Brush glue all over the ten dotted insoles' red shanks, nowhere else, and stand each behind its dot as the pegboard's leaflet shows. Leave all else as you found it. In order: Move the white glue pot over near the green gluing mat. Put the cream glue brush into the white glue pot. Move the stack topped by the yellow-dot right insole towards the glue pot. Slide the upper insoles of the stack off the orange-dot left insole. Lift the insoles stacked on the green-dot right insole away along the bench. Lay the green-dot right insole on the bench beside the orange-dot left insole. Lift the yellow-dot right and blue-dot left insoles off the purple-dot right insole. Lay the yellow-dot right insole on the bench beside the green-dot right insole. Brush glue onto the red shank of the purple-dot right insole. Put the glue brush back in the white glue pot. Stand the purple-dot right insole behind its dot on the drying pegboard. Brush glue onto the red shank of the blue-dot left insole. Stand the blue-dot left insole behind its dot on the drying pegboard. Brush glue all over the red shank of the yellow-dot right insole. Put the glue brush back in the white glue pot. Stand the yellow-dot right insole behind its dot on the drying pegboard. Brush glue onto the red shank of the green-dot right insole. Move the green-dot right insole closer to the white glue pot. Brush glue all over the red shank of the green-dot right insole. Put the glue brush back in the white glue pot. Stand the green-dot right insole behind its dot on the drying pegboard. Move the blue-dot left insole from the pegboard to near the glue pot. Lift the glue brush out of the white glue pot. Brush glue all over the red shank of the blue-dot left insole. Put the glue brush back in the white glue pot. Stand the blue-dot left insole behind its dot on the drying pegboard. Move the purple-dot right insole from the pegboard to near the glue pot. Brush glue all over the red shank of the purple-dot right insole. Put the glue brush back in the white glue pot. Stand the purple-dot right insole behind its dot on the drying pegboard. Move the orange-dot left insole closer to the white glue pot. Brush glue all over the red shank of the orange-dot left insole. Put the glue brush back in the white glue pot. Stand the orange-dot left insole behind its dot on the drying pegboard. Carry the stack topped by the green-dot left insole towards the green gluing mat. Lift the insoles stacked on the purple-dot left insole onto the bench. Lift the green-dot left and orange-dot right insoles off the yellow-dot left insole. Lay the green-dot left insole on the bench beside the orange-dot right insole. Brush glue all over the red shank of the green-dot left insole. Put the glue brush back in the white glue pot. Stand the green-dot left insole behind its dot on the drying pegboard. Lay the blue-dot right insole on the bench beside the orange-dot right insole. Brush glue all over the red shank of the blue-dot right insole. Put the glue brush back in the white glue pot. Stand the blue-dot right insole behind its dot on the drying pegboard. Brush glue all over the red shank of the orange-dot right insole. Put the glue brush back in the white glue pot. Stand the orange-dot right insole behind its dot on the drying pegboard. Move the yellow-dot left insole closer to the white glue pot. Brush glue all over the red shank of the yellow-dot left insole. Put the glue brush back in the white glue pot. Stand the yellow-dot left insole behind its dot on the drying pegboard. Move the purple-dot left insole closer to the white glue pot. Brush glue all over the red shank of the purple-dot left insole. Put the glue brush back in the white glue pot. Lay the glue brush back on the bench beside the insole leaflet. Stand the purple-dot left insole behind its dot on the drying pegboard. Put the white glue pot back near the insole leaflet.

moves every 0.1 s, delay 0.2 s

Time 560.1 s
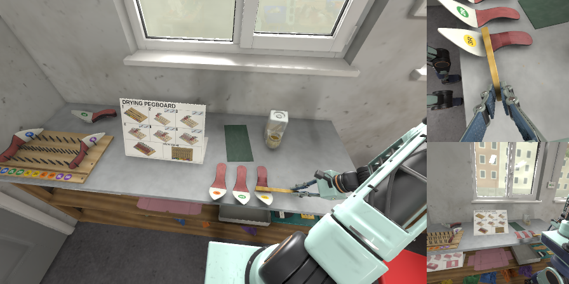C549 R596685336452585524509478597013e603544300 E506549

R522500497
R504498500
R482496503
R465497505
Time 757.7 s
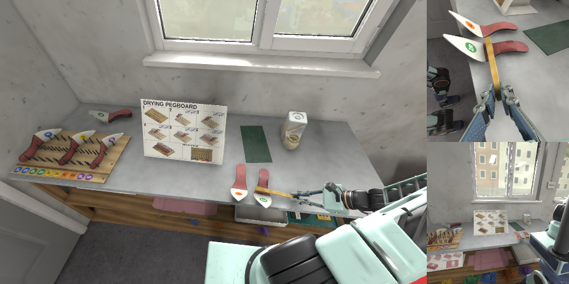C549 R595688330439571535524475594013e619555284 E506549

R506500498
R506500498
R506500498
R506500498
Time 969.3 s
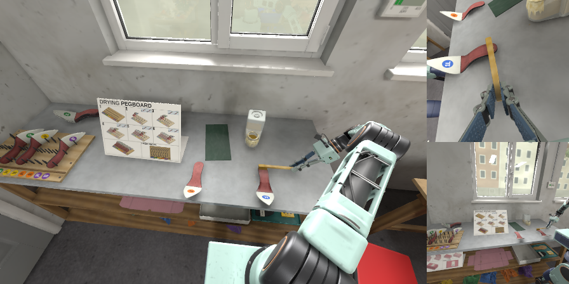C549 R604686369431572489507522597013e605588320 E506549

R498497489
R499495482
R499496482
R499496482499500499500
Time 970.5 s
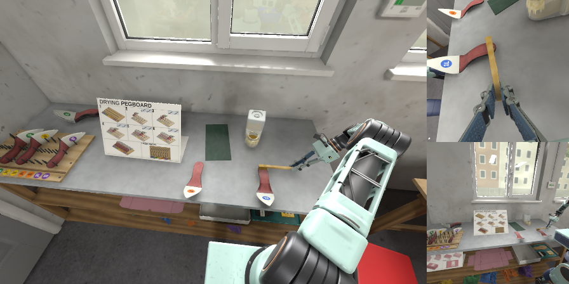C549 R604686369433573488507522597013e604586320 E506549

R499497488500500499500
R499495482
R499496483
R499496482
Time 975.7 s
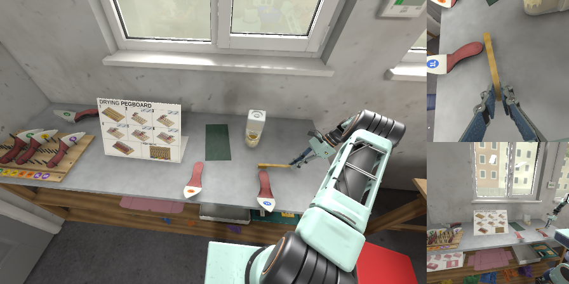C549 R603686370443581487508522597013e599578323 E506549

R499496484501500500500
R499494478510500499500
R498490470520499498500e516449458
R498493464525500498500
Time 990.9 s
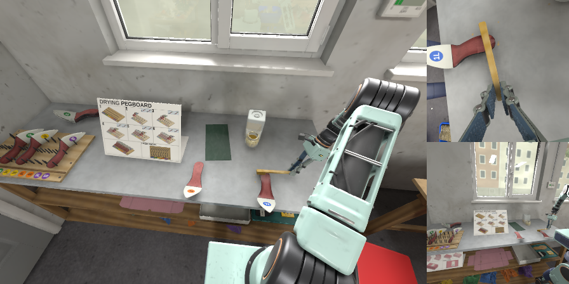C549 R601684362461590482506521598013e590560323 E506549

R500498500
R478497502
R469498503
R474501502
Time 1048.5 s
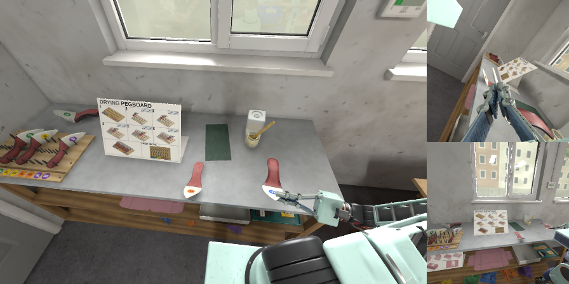C549 R566657317404506527513424564003e627568274 E506549

B500502500
B500503500
B500505500
B500507500
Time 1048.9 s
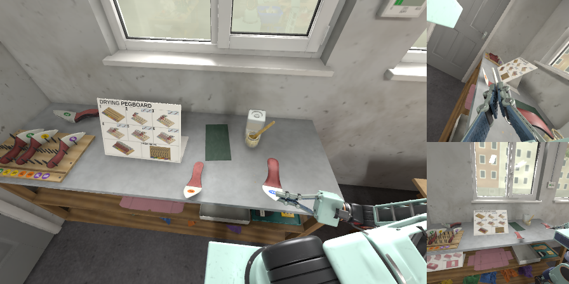C549 R566657317404506527513424564003e627568274 E506549

B500508500
B500510500
B500512500
B500513500
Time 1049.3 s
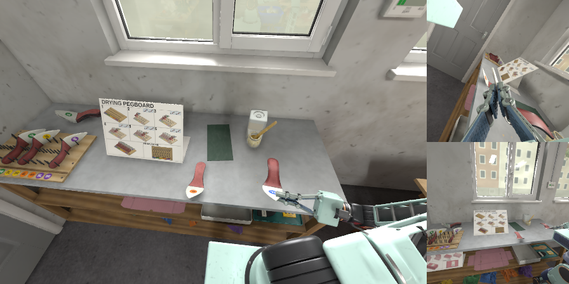C549 R566657317404506527513424564003e627568274 E506549

B500514500
B500516500
B500518500
B500519500
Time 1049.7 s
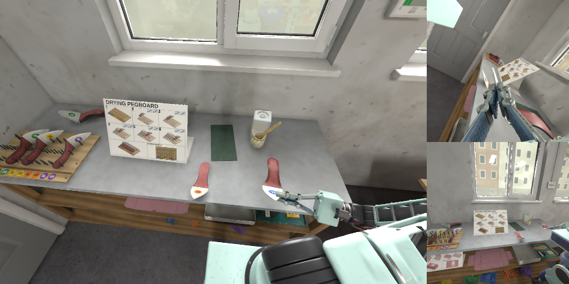C549 R566657317404506527513424564003e627568274 E506549

B500521500
B500522500
B500524500
B500525500
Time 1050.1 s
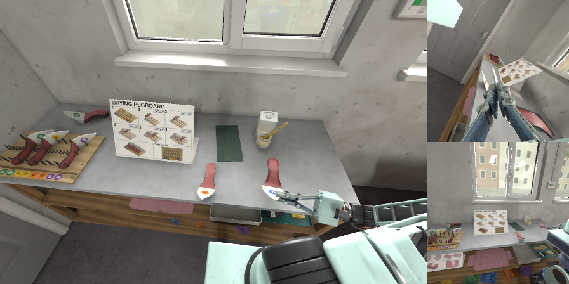C549 R566657317404506527513424564003e627568274 E506549

B500526500
B500527500
B500529500
B500530501
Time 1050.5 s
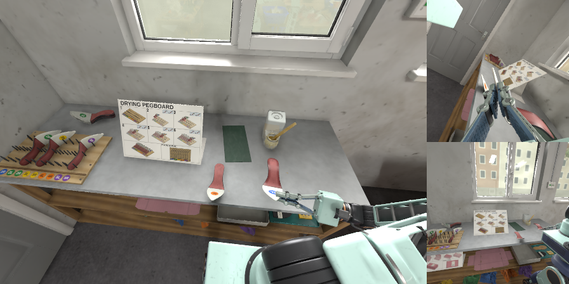C549 R566657317404506527513424564003e627568274 E506549

B500531501
B500532500
B500533500
B500534500
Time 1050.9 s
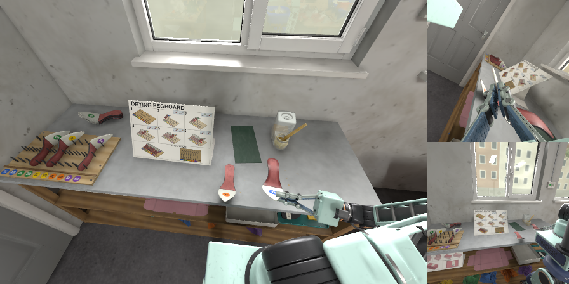C549 R566657317404506527513424564003e627568274 E506549

B500534500
B500535500
B500536500
B500538500
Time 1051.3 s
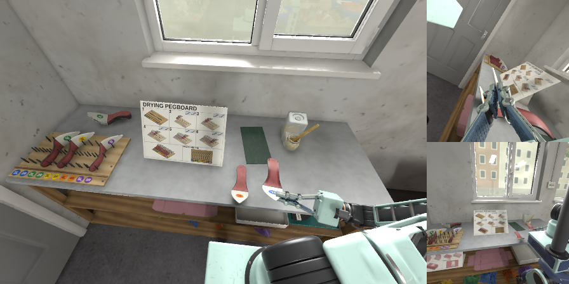C549 R566657317404506527513424564003e627568274 E506549

B500538500
B500539500
B500538500
B500539500
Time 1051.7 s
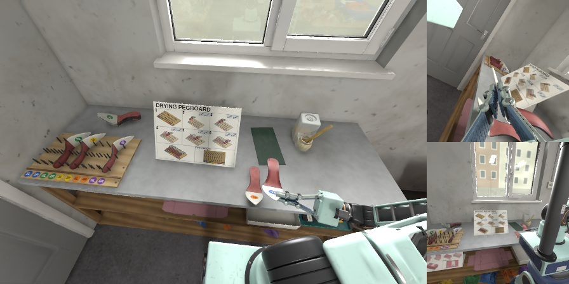C549 R566657317404506527513424564003e627568274 E506549

B500540500
B500540500
B500540500
B500540501
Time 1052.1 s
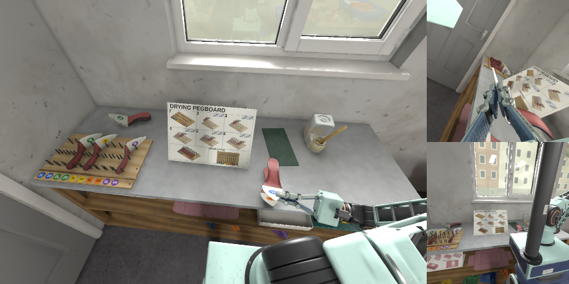C549 R566657317404506527513424564003e627568274 E506549

B500540501
B500540500
B500541500
B500541500
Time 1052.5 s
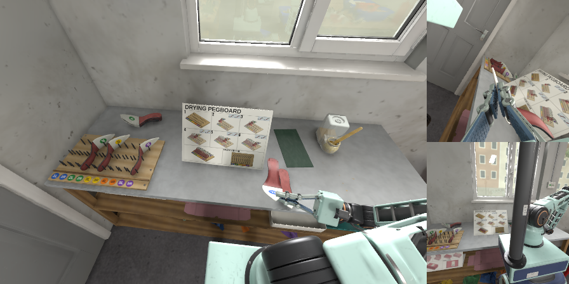C549 R566657317404506527513424564003e625568274 E506549

B500540500
B500540500
B500540500
B500539500
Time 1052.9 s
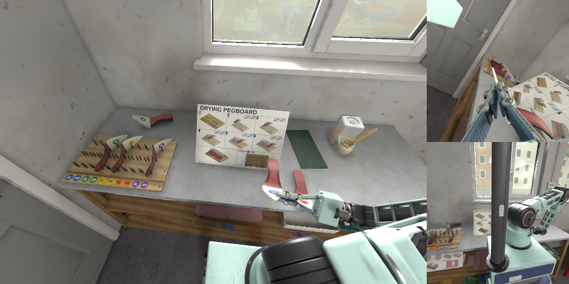C549 R566657317404506527513424564003e627568274 E506549

B500539500
B500538500
B500538500
B500537500
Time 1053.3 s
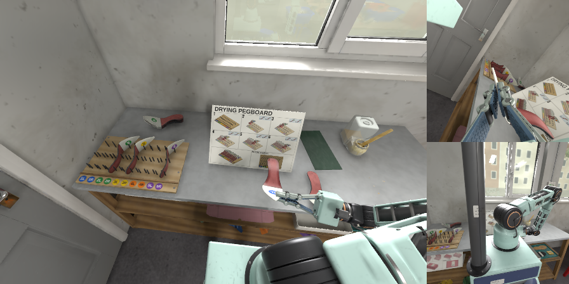C549 R566657317404506527513424564003e627568274 E506549

B500536500
B500535500
B500535501
B500534501
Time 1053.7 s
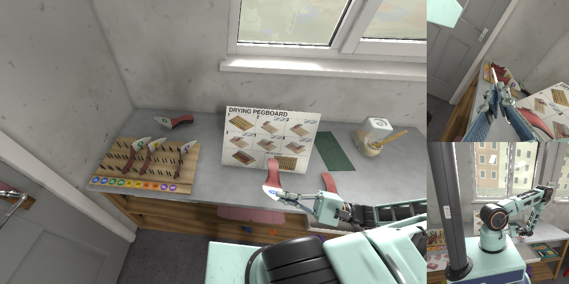C549 R566657317404506527513424564003e627568274 E506549

B500533500
B500532500
B500531500
B500530500
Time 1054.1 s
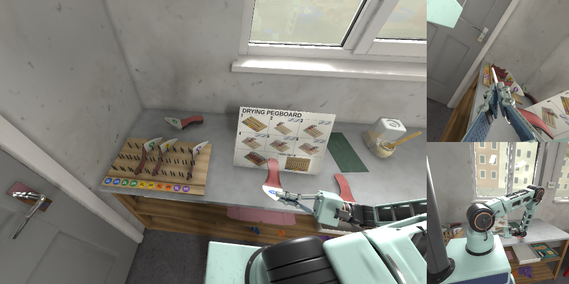C549 R566657317404506527513424564003e627568274 E506549

B500528500
B500527500
B500526500
B500525500
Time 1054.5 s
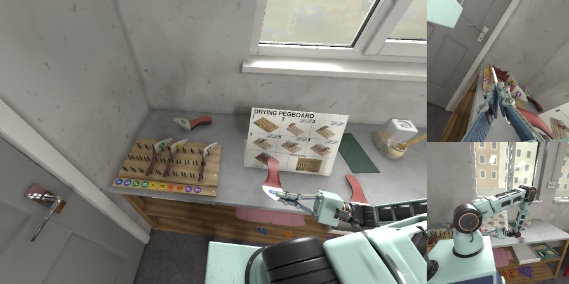C549 R566657317404506527513424564003e626568274 E506549

B500523500
B500522500
B500521500
B500519500
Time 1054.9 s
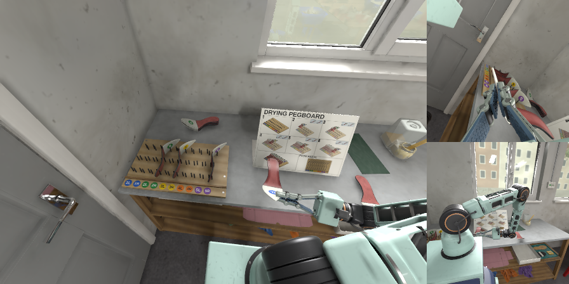C549 R566657317404506527513424564003e627568274 E506549

B500518500
B500516500
B500515500
B500513500
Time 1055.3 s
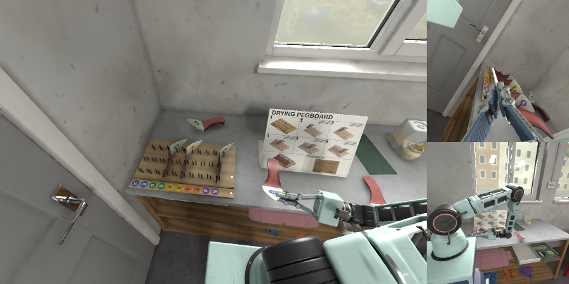C549 R566657317404506527513424564003e627568274 E506549

B500511500
B500510500
B500508500
B500506500
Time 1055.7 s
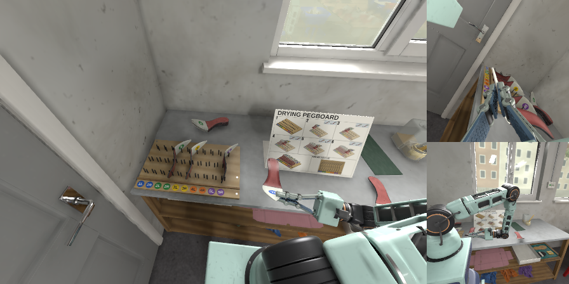C549 R566657317404506527513424564003e628568274 E506549

B500505500
hold
B500502500
hold
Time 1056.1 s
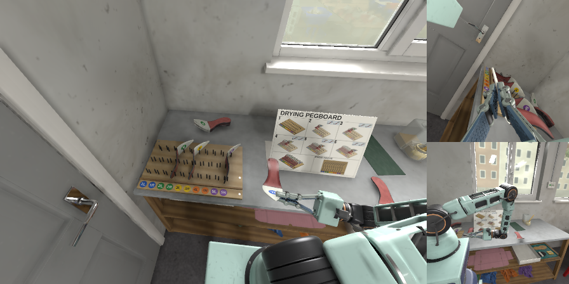C549 R566657317404506527513424564003e627568274 E506549

hold
hold
R496496504504500497500
R491491509509499492500
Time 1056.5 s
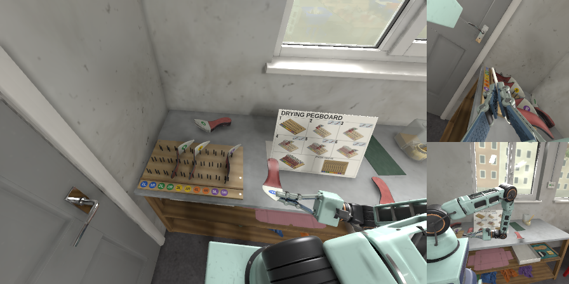C549 R566657317404506527513424564003e627568274 E506549

R483485515515497487500
R476482521521496482500
R471483524524495480500
R469485525525494480500
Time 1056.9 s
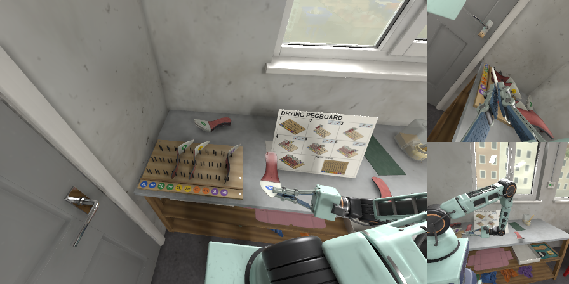C549 R562653321404513526503415553003e625561273 E506549

R468487525524493480500
R467488525524491479500
R466489526524489479500
R466491526523488480500
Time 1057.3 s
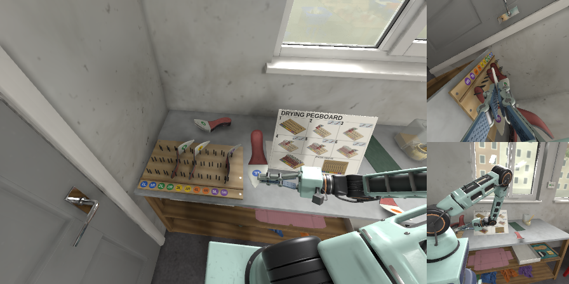C549 R548646331409532526472406518003e617545274 E506549

R465493526522487480500
R464494526522486480500
R462495526521484480500
R461496527520483480500
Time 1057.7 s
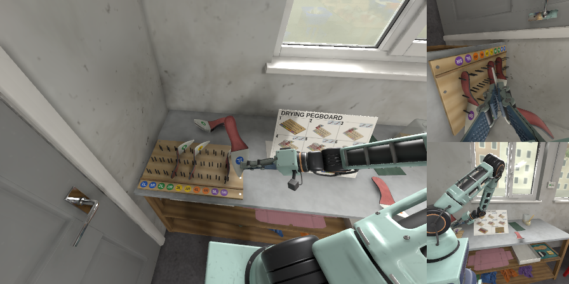C549 R533643342417550524445419478003e607535278 E506549

R461498527520482481500
R461499526519481482500
R461501526517480482500
R459502527516479481500
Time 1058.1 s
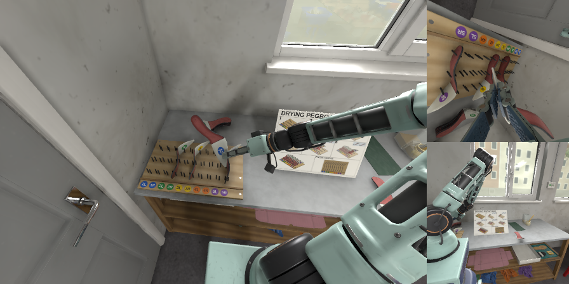C549 R516641353429567521436450441003e595528288 E506549

R458503527515478481500
R457504526514477482500
R457505526513477482500
R458506526512477483500
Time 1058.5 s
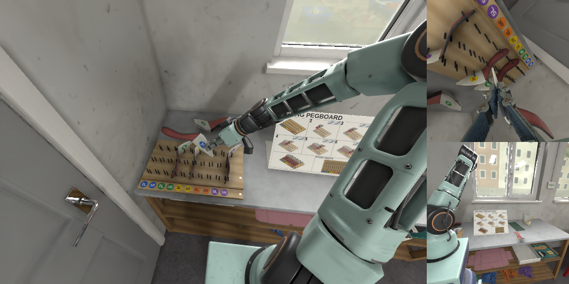C549 R498643364442580518452484414003e573523301 E506549

R456508525511476483500
R455511526509475483500
R454512526508474483500
R454514526507473483500
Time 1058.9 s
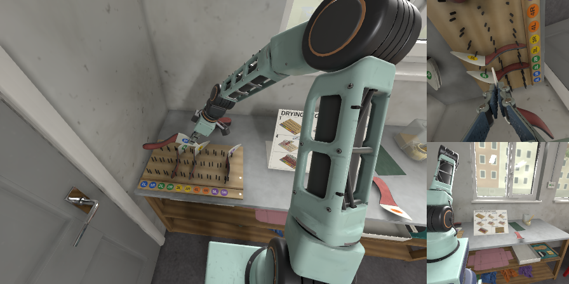C549 R479646375458590514487509401003e546524311 E506549

R454516526506473484500
R453518527504472485500
R456519524502474487500
R461519521502478489500
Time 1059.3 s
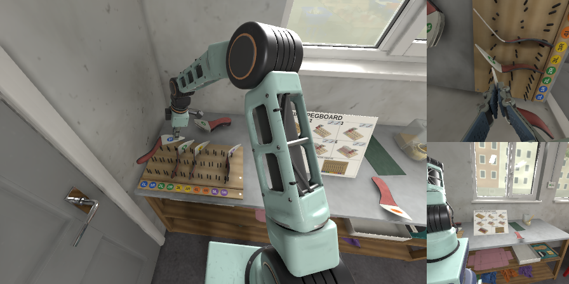C549 R458652386477597510531517407003e522538321 E506549

R467517517501482491500
R476514512500487494500
R486510508501492497500
R495504504501497499500
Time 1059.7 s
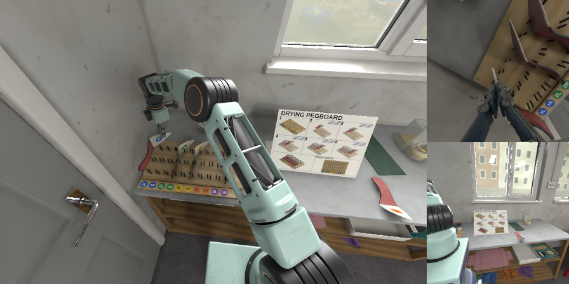C549 R440660395492600506565509424003e502563328 E506549

hold
hold
hold
hold
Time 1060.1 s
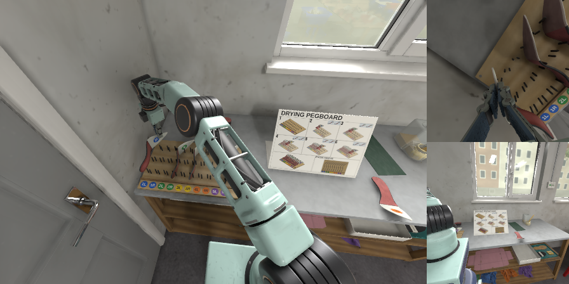C549 R436662397495600506570508429003e497572328 E506549

R502502503499501501500
R503505505498501501500
R504506507498501501500
R504505506498501501500
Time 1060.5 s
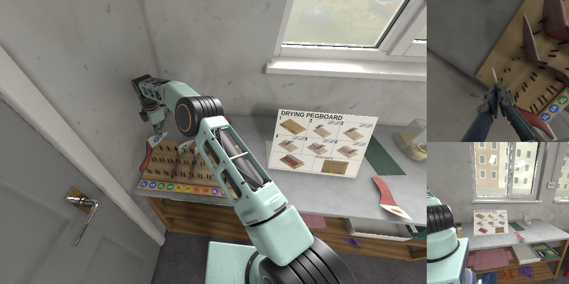C549 R436662397495600506570508429003e497573329 E506549

R502503503499501501500
R500502501
R500505500
R500510500
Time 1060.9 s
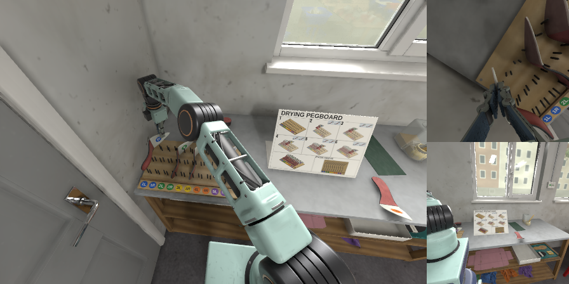C549 R438664399493600503568507427003e497578330 E506549

R500514500
R500515500
R500515500
R500516500
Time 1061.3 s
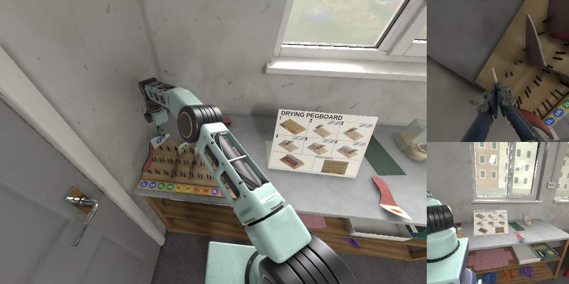C549 R438668399493600503568507427003e497580330 E506549

R499514501
R499511501
R500507500
hold
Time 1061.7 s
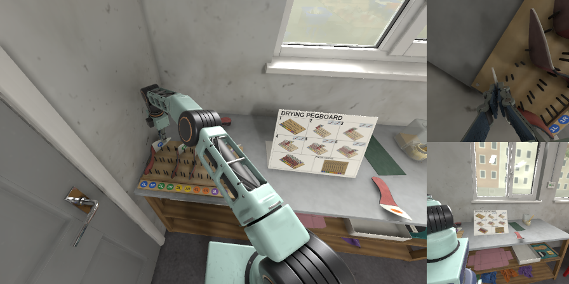C549 R438675400493600503568507427003e496585330 E506549

hold
R500500500500500500510
R500500500500500500507
hold
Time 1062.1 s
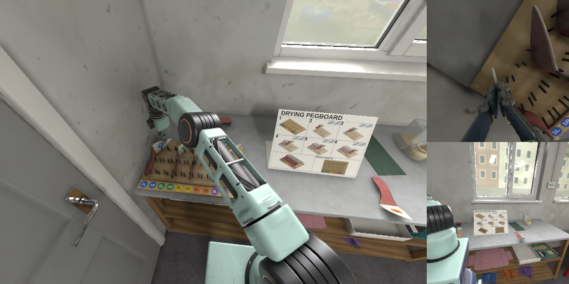C549 R438677400493600503568507427003e496586331 E506549

hold
R500496500
R500488500
R503478500
